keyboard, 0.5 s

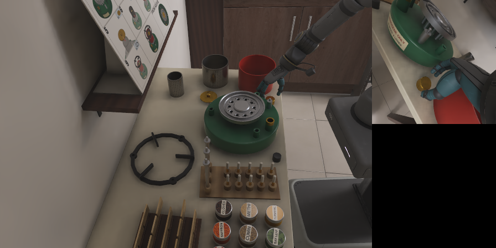R 250 736 845, 0 100 0, -98 0 -19, 48, tips 13 9 105, 20 69 105, 5 70 105. Base. Camera 775, -6 71 70, 100 9 0

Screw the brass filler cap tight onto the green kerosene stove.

> f12 s1
